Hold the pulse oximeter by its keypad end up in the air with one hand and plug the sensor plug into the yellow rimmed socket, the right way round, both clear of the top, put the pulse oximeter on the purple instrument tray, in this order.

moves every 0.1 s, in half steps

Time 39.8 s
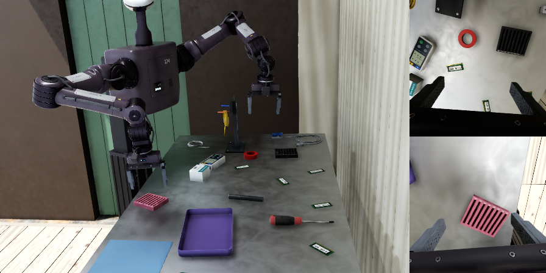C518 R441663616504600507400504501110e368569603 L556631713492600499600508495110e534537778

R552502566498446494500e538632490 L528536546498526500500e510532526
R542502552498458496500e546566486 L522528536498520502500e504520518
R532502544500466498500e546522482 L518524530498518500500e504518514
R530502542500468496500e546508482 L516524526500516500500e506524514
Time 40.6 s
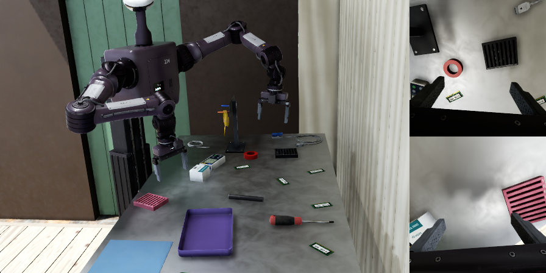C518 R460664642506599509426510434110e394589596 L568644729490599499590509458110e536549787

R559502592498430492500e626496491 L546546554496542502500e504532512
R557502594498428492500e636480499 L548546552494544502500e508534506
R557502596498428490486e640462511 L550544550494546502460e510534498
R555502598498428490500e640450525 L550542548494548502460e510528490
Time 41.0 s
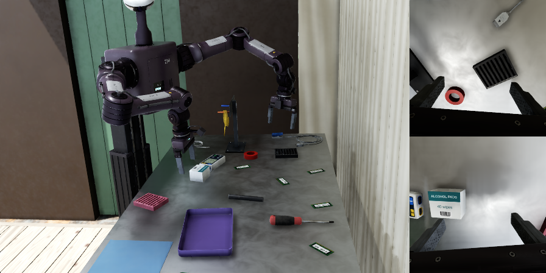C518 R473664663507599511473512404110e424585596 L579654741487599499571508430110e537556788

R553502598498428490500e638438543 L552538544494550502460e512528480
R551502596498428490500e626452557 L554534538494550502500e514530476
R551504596498428490500e608480567 L554532534492550502500e516528462
R549504600498428490500e595496575 L554530528492550502460e516524452
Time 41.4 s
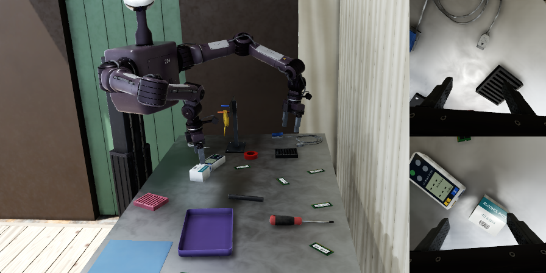C518 R485665685507599512529510405096e452576609 L591662749484599499539505408076e540562783

R547502602498430488500 L552526524492550502460e516530440
R545504602498430488500 L548526518492544502471e514540434
R543506600498432488500 L540530514494536500500e510550434
R539516588498440490500e551510578 L528538510496526500500e504548440
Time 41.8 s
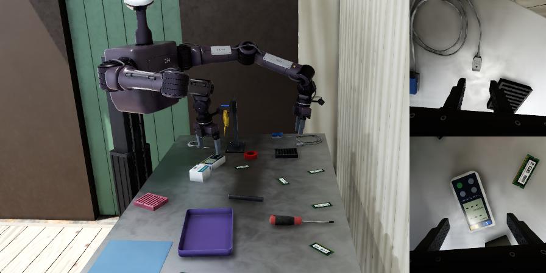C518 R496665707508599514574504432096e469574627 L601668753482598499509500400040e544571769

R532526574498454492500e536526566 L516546506498516500500e500544452
R522534552498472494500 L508544502e498540468
R516538534500486496500 L502538502e496534480
R508532518 L500530502e496526486
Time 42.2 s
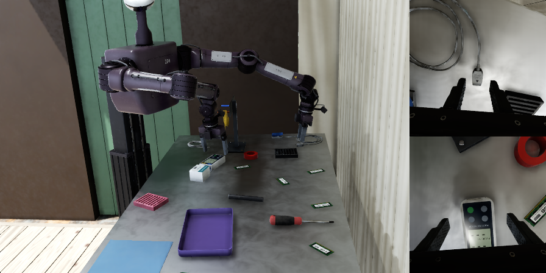C518 R501673718509598515585500448096e475579640 L603677754482598499504500400040e544580761

R502520508 L498518500e498518490
R500510502500500498500 L498508500
hold
hold
hold
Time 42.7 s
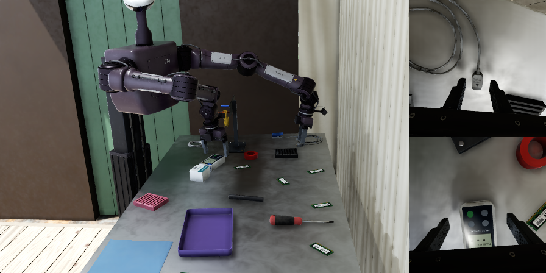C518 R501675718509598515585500448096e476581642 L603679754482598499504500400040e543582759

hold
hold
R496502500 L494498500
hold
L496500500
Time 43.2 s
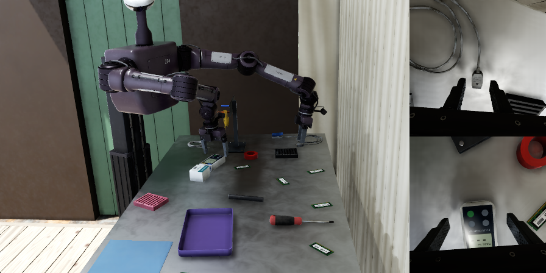C518 R501675718509598515585500448096e476581641 L603679754482598499504500400040e543581760

hold
hold
R500510500 L498506502
R500522502 L498512502500498498500
R500530504 L496518502
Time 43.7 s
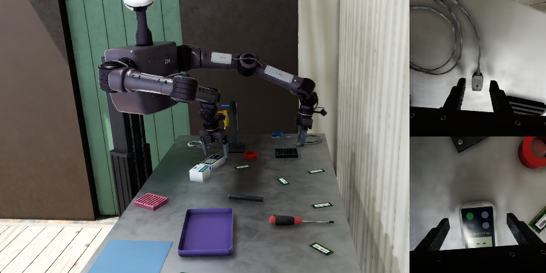C518 R501678719509598515585500448096e476582642 L603681754483599499505500400040e543582760

R502534504 L494520500
R502530504 L496516500
R500522504 L496510500
R498510502 L496506500
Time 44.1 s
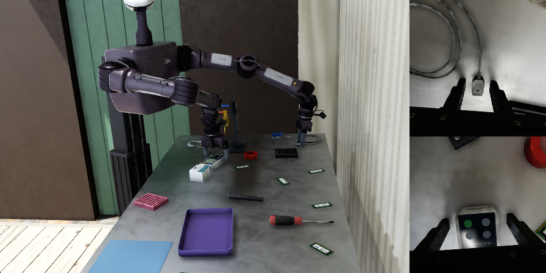C518 R502683720509598515585500448096e476585644 L603684754483599499505500400040e543585760

R498504500
hold
R498502500502500500460 L496500498500500500460
R498500500502500500460
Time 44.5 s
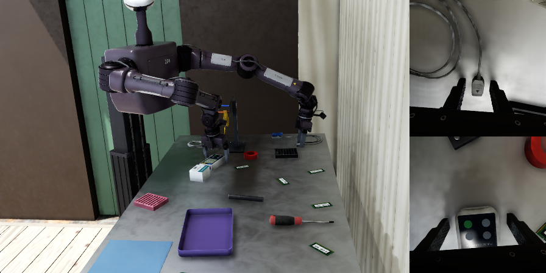C518 R502684720509598516585500448096e476586644 L602684754483599499505500400040e543585759

R498500500500500500460
L498498500
R498502500500500500460
R498502500500500500460
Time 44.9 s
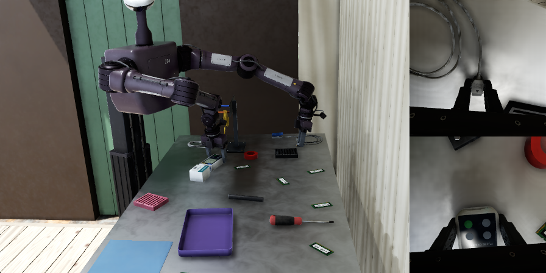C518 R502683720509598516585500448064e476586644 L603684754483599499505500400019e543585759

R498502498500500500490
R496502500500500500490
R496502500500500500490
hold
R498502500
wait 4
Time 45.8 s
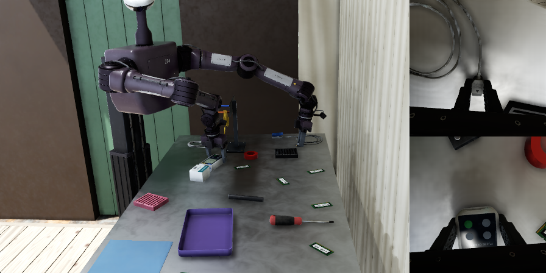C518 R502683720509598516585500448064e476586644 L603684754483599499505500400019e543585759

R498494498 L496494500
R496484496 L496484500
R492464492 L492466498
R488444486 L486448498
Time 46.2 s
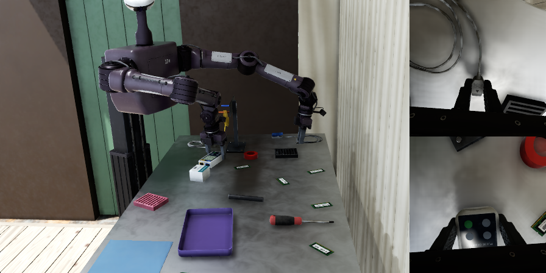C518 R501678718509598516585500448064e476583642 L602678754483599499505500400019e543581762

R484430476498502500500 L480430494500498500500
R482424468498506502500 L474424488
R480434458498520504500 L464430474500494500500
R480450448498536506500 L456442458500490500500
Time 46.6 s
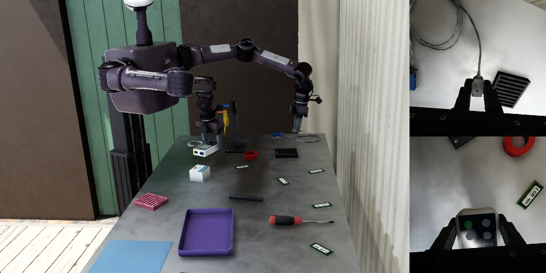C518 R497663710509599514579501439064e473575634 L596663749484599498509500400019e543568774

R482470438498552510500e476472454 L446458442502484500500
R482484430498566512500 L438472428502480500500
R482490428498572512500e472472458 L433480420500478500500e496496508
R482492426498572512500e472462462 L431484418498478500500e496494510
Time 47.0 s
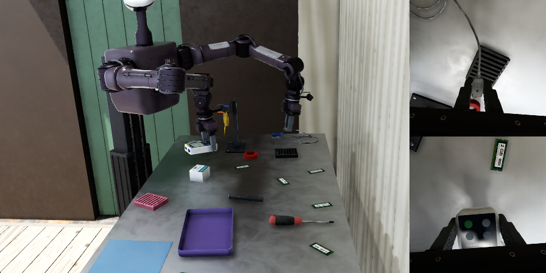C518 R494659695507599509539506408064e467570624 L583657733484599497524501403019e541564781

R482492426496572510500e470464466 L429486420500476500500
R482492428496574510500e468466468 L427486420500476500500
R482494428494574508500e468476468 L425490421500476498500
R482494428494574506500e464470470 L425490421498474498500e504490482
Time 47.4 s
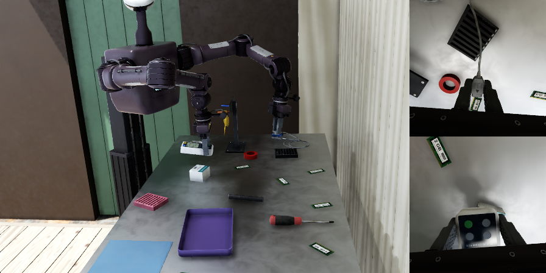C518 R491657679504600503483504402064e460563616 L567654715487599494542500409019e541564780

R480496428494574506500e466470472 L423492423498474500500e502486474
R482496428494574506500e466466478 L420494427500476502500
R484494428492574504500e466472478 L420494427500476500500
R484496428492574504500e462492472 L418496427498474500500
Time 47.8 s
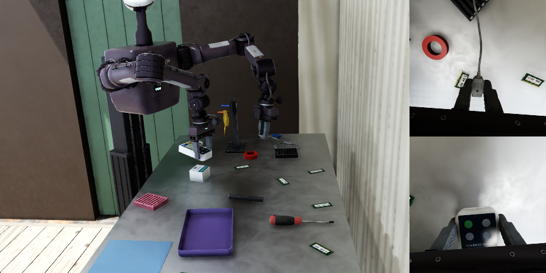C518 R488656662500600497432498427064e452557610 L550652698488599492558500419019e542562774

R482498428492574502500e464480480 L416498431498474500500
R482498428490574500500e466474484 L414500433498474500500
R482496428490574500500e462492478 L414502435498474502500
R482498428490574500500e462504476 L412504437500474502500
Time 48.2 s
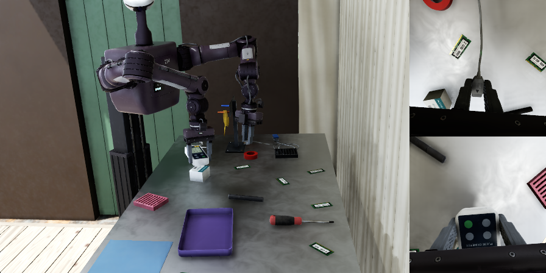C518 R484655646496600491403494476064e443554605 L532652683490599488573500432019e544564764

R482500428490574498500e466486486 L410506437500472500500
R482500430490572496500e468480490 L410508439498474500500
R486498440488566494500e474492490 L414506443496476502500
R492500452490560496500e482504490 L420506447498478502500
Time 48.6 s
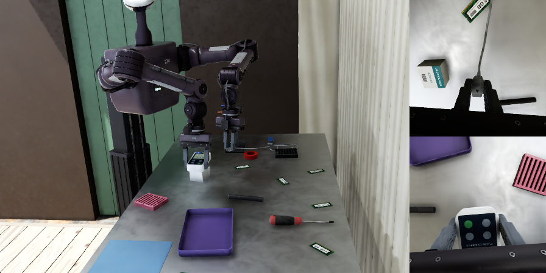C518 R481655631493599485404498529064e436552602 L513653670492599486585499447019e543567748

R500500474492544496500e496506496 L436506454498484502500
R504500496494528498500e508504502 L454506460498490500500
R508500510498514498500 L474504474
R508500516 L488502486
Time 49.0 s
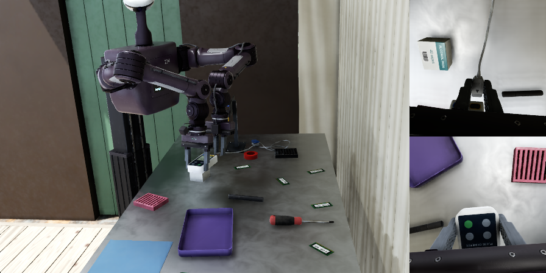C518 R483656630492598484412501547064e437553602 L504654662493599485588499453019e540569737

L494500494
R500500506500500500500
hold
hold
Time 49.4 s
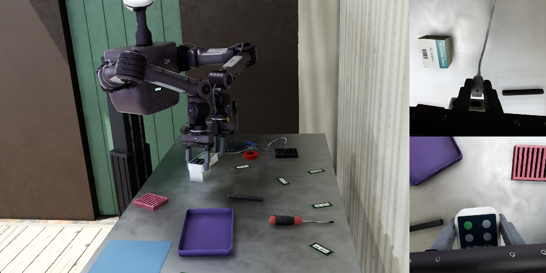C518 R483656631492598484412501547064e438553602 L504654661492599485588499453019e540569736

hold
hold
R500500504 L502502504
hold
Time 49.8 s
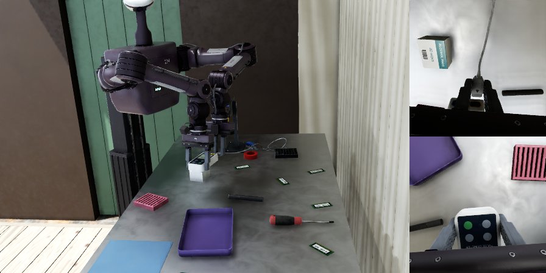C518 R483656631492598484412500547064e438553602 L504654661493599485588499453019e540569736

L500502504
hold
hold
L500518504500500502509
L504540506498500502500
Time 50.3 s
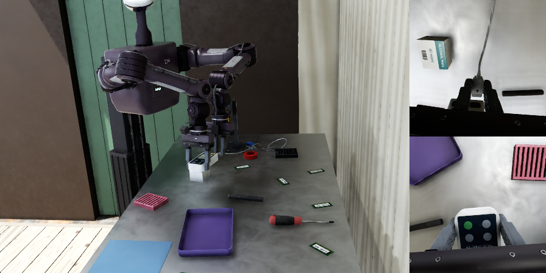C518 R483656631492598484412500547064e438553602 L504656661492598485588500453019e540570736

L506566510496500502500
L508584512494498504500
L508592512494498504500
L508588512494500502500e498544512
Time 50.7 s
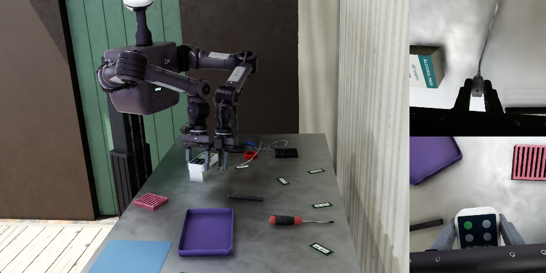C518 R483656631492598484412500547064e438553602 L506673663489598482588501453020e540580740

L504566508e498526506
L500544504
L500526502
L498516504500500502500
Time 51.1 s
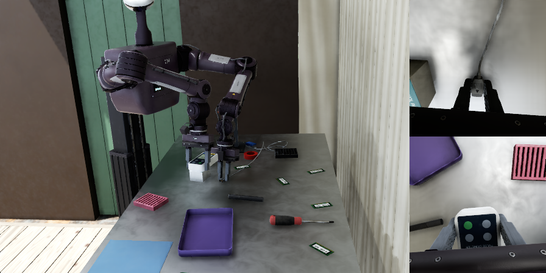C518 R483656631492598484412500547064e438553602 L507683664489597480588500453020e540585740

hold
L500506504500500500490
L500502504
L500500504
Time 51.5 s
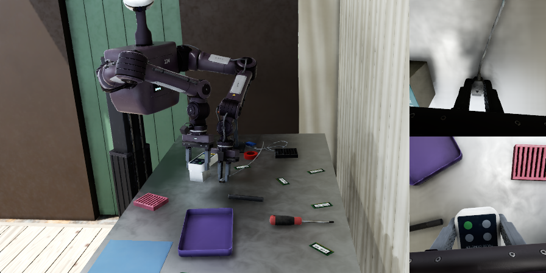C518 R483656631492598484412500547064e438553602 L507684664489597480588500453020e540585740

hold
hold
hold
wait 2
L498486502
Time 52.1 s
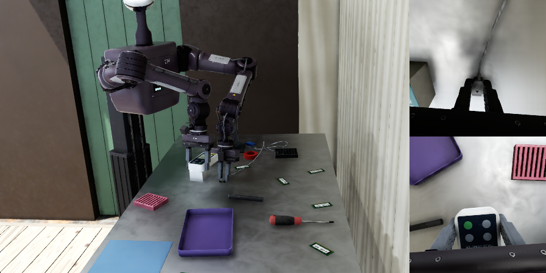C518 R483656631492598484411500547064e438553603 L507684664489597480588501453019e540585740

L496470500
L496446500
L494424498498500500500
L492412498e506454504
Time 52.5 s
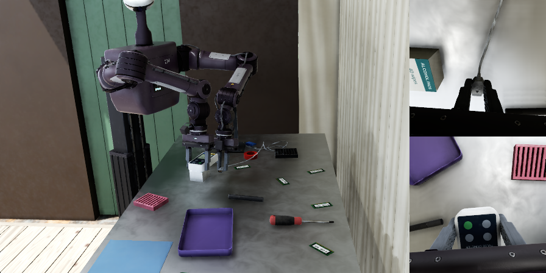C518 R483656631492598484412500547064e438553602 L506670664489597479588500453019e541580742

L490414496500498500500e504452500
L490428492e500464494
L488446488500500500500e498474490
L488466484e494480482
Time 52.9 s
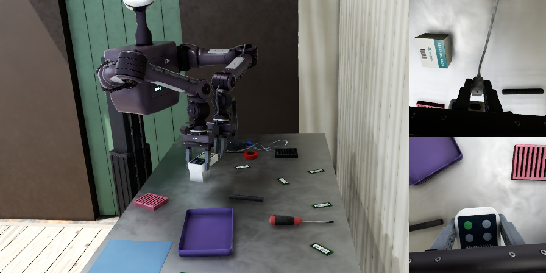C518 R483656631492598484412500547064e438553602 L504655661489597478589500454019e541571741

L488482482
L490492484
L492498490
hold
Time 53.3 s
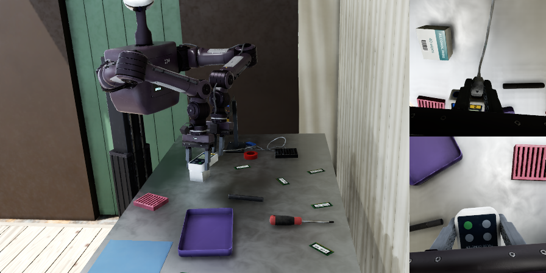C518 R483656631492598484412500547064e438553602 L502653658489597479589500454019e540570738

hold
hold
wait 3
L498502500
L496502496
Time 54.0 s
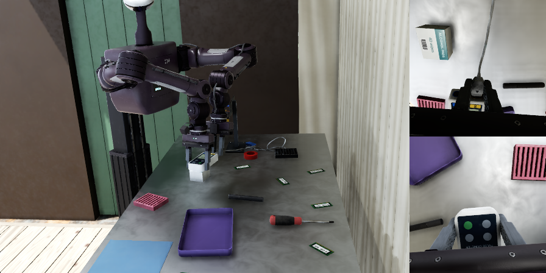C518 R483656631492598484412500547064e438553602 L502653658489597479589500454019e540570737

L494502494
L494502494
L494500492498502500500
L492500488496502500500
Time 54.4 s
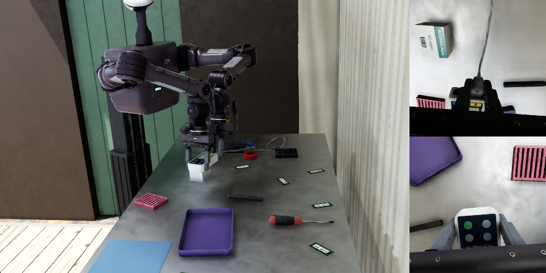C518 R483656630491598483412500547064e439553602 L501654656489597479588500453019e539570736

R500498506502500498500 L488500484494502502500
L486500480
L486498480494502504500
L486498480
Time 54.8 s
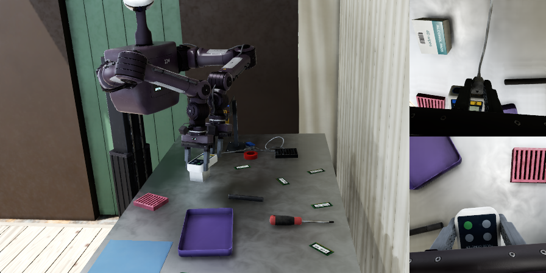C518 R482656629491598483412500548064e438553602 L500654654488597478588500452019e539571734

hold
hold
L496496498496498500500
L500496508500498500500
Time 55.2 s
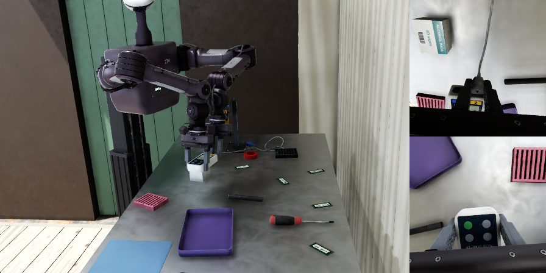C518 R482656630492598483412501548064e438553602 L500654654489597478588499453019e539571734

L504498514500498500500
L504500514500498498500
L504502512502498498500
hold
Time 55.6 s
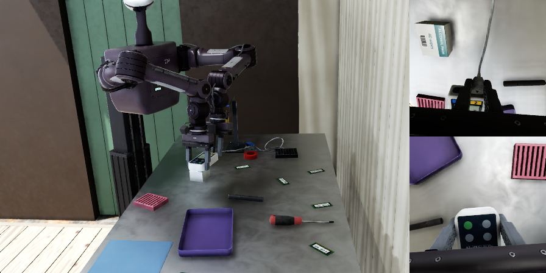C518 R483656631492598484412501547064e438553602 L501653656490597478589499454019e539570735

hold
L500504502502500500517
L498502500502500500521
hold
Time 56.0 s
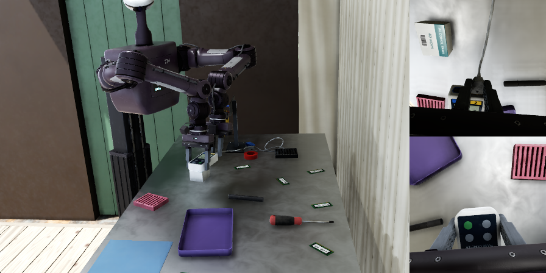C518 R483656631492598484412500547064e438553602 L501653656489597479589500454023e539570735

L500502502
hold
L498500502
L500492504
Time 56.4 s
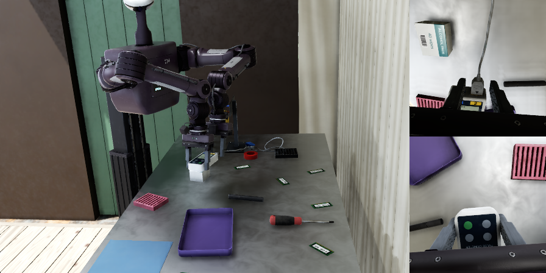C518 R483656631492598484412501547064e438553602 L501653656489597479589500454040e539570735

L502484508
L514472516
L528464526500500498500
L550464538502500498500e512468546
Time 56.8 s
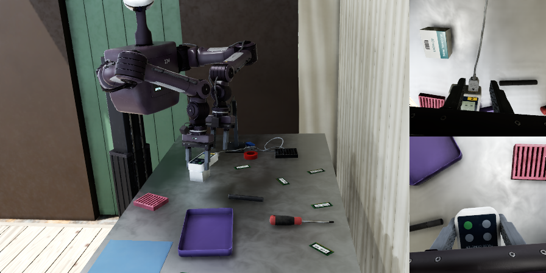C518 R483656631492598484412501547064e438553602 L505646660490597480589499454040e541567739

L568468548504500498500e512464556
L580472557506500498500e510458564
L588476563506500498500e506462566
L592480563506500498500e504476564
